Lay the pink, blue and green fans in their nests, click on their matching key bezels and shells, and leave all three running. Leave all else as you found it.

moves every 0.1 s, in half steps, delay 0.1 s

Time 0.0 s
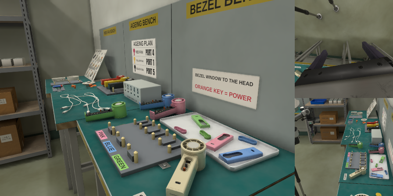C515 R350514381501600500427501568110e280496341

hold
B504500500
B513499500
B526497500
B539495500
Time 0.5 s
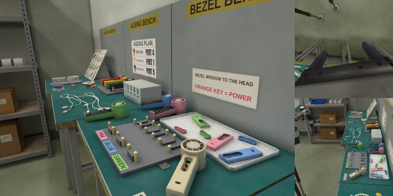C515 R352514383501600500427501568110e281496342

B550494500
B559494500
B565493500
B568493501
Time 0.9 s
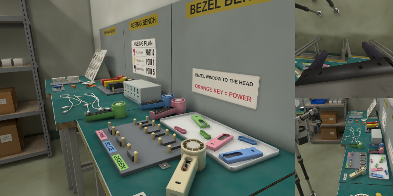C515 R368514397501600500427501568110e295496354

B568493501
B564493500
B558493500
B550494500
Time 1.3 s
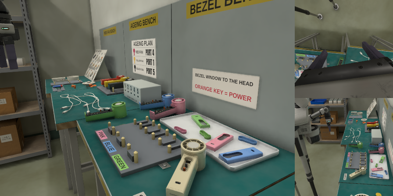C515 R388514415501600500427501568110e316496372

B540496500
B527497500
B513499500
hold
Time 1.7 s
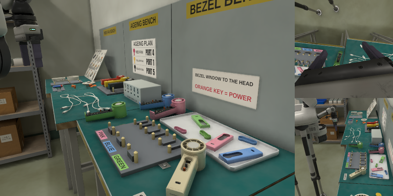C515 R400514425500600500427501568110e329496384

hold
hold
hold
hold
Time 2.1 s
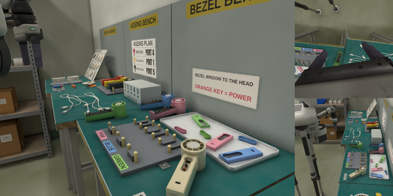C515 R399514425501600500427500568110e330496384

hold
R504500502500498500460e502488500
R514502506500492500460e502470498
R532504516500478500460e510456512
R552506525500466500500e522458538
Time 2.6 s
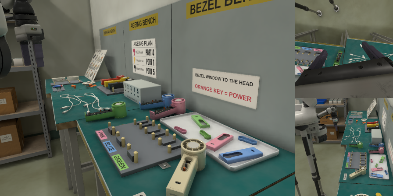C515 R401514425501600500425501566110e330493384

R574512535500454500500
R588516541498444500460
R594524543498438500469
R596528545500438500500
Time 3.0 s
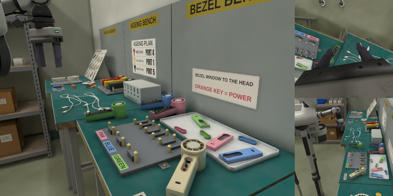C515 R414516432500600499409500541069e336484394

R598534545500438500500
R598540545500438500500
R598544545498438498500
R597546547500438498500
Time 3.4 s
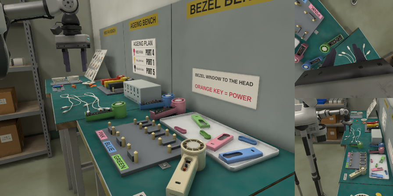C515 R433523440500600498400500499052e350477410

R597546547500438498500
R598546545500438498500
R598546545500438498500
R599548547500438498500
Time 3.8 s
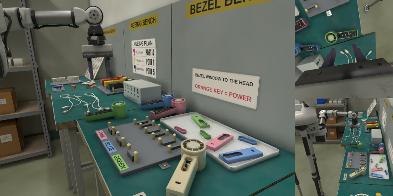C515 R453532449501600497410500457052e367475422

R597548547500438496500
R596548545498438496500
R596544545498438496500
R598542545500438498500
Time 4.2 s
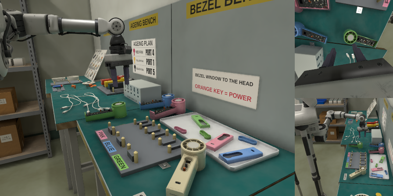C515 R472542458503600497436500423052e385478432

R598538545500436498500
R598534545500436498500
R598528545500438496500
R594522543500440496500
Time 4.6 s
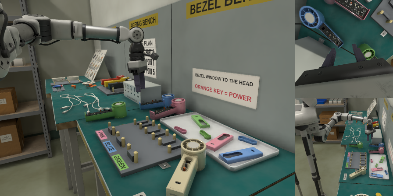C515 R492550467505600498475500403052e404482437

R584516539500446498500
R568510533500456498500
R544506522500472498500
R522504512502486498500
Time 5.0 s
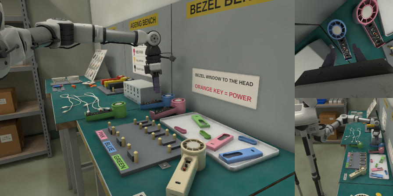C515 R509553475506600500512500401052e423485437

R510502504502494500500
hold
R500500500500500500500
hold
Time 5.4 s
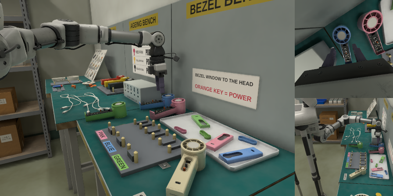C515 R512554477507600502519500402052e427486437

hold
hold
R498506500
R494516498
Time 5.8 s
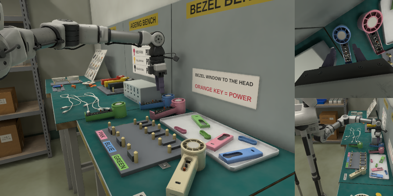C515 R512554477507600502519500402052e426486437

R492538498
R494556498
R496566500
R500564500
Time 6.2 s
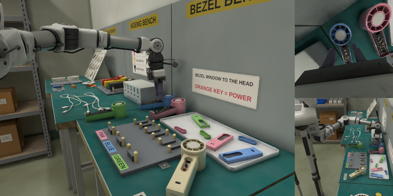C515 R510562476507600501519500402052e425489438

R500546500
R500528500
R500512500
R500504500
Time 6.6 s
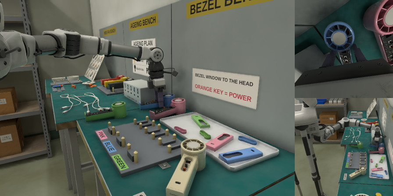C515 R510571476507600501519500402052e426494438

hold
R500498500500500500469
R500500500
hold
hold
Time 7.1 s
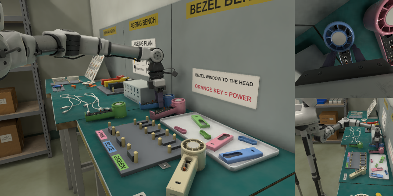C515 R510571476507600501519500402042e426494438

hold
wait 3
R500492500
R500480498
R498452492
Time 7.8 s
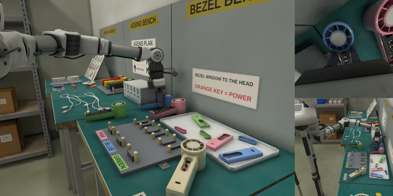C515 R510570476507600501519500402033e426494438

R496430478500498500500
R489418452500496502500
R485426428500494502500
R479450408500492504500
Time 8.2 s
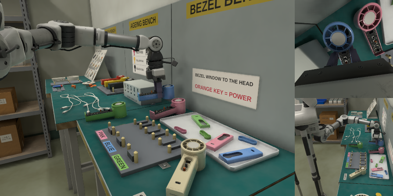C515 R509557470506600502521501402033e422487438

R477476398498490504500
R477492394498490504500
R479498392498490502500
R477500392498490502500
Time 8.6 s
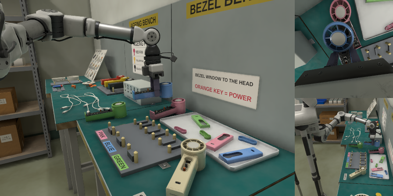C515 R505551450505600502527501404033e414478436

R477502392498490504500
R477502392498492504500
R479502392498492504500e496488496
R477502394498490502500e496514504
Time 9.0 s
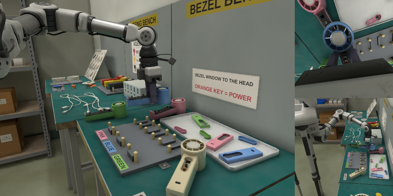C515 R500552428503600502533501406033e411472435

R477506394498490502500e502520506
R477514394498490502500e512508502
R481522396500490502500e526498500
R483526408500492502500e530498500
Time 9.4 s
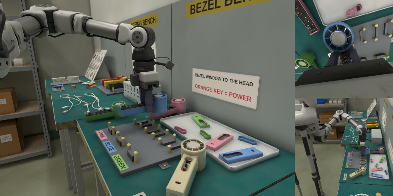C515 R496554406502600501540500408033e411474435

R485524424498494502500
R489518450498496502500
R494510474
R498504490
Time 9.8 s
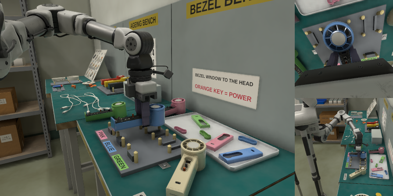C515 R493558393500600501544500410033e417474435

hold
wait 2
R502500500
R502504498498498498500
R504512498
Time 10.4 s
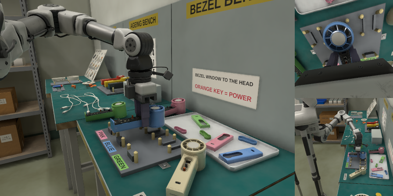C515 R493558392500600501544500410033e418474435

R502520498500500498500
R502524500
R500524500
R500518500
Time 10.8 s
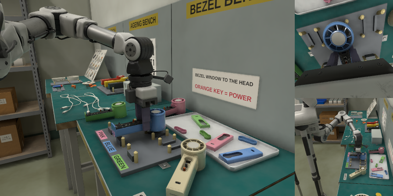C515 R494562392502600500544499410033e419476436

R500510500500500500519
R500504500
hold
R500502500
hold
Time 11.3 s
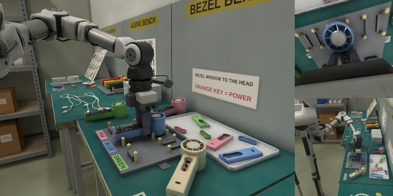C515 R494565392501600500544499410033e419477436

hold
hold
hold
hold
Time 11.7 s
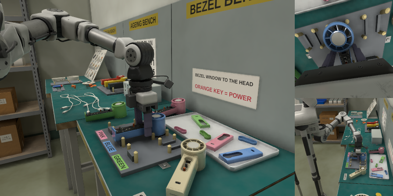C515 R494565392502600500544499410052e419478436

hold
R500490500
R500476500
R500452500
R500434500
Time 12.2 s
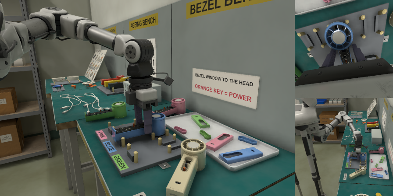C515 R494562392502600500544499410052e419476436

R502434506
R508448518e486500500
R518472542500498500500e486536512
R529492566500496498500
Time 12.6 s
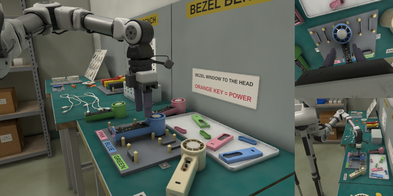C515 R495550394502600500544499410052e416472434

R539504586500494498500
R545506594502494498500
R547510597502494498500
R547512599502496496500
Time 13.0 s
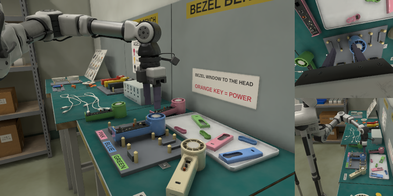C515 R503550411503600501547499412052e415478436

R545514602502496496500
R545512600502494496500
R547512597504494498500
R547510597504494498500
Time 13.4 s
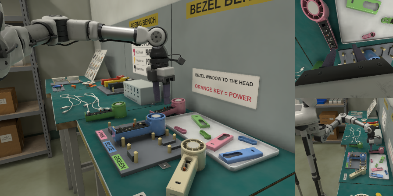C515 R512553431505600502551499414052e419482437

R541506588502496496500
R533504574502496496500
R523504548
R514502524
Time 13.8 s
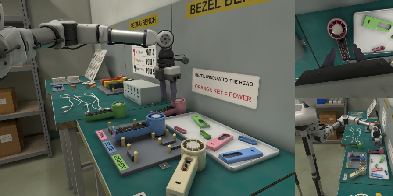C515 R519555448506600503553500415052e426486437

R506500510
hold
hold
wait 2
R500506500
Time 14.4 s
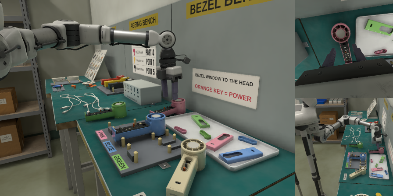C515 R521555450506600504553500415052e428486437

R500516500
R502536500500498500500
R502552500
R500562500
